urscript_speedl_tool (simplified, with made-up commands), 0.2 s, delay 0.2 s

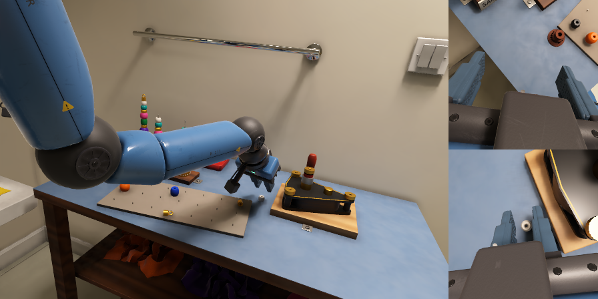R 142 346 672, 35 77 54, 83 0 -55, 25. L -390 265 759, 60 77 23, 36 0 -93, 94. Camera 399, 3 36 93, 100 -10 0

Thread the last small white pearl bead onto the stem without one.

right: speedl(in_tool([-0.046, -0.001, 0.056, 0.00, 0.00, 0.00]), a=5)
right: rq_move(188)
left: speedl(in_tool([0.000, 0.000, 0.000, 0.00, 0.00, 0.00]), a=5)
left: rq_move(0)
